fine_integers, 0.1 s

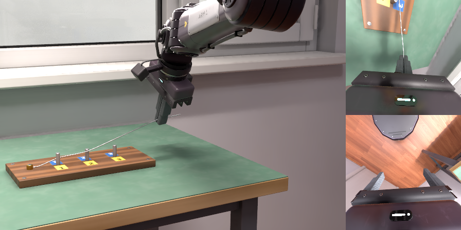R 371 58 958, 0 0 -100, 0 100 0, 110. L 533 595 901, 36 31 -88, 54 70 47, 0. Camera -555 251 1154, 94 27 -21, 28 -96 0
37059,5832,95846,-9,-31404,45,11000,53272,59547,90128,9501,26659,6274,4

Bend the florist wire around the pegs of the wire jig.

37141,5783,95823,-4,-31408,18,11000,55654,61755,89397,8179,25971,7246,0
